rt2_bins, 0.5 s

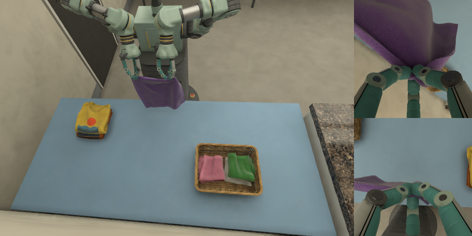R 481 -53 1160, 47 7 -88, -42 -86 -30, 0, tips 0 -7 147, 5 1 147, -9 5 148. L 479 108 1160, 47 0 -88, -84 31 -45, 4, tips 0 8 146, 6 -7 146, -12 -6 145. Base. Camera 1082 250 1835, -49 -10 -87, -9 99 -7

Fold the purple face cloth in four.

0 128 128 128 128 128 128 160 128 128 128 128 128 128 128 128 128 128 128 128 128 128 128 186 128 128 128 128 128 128 128 128 128 128 128 128
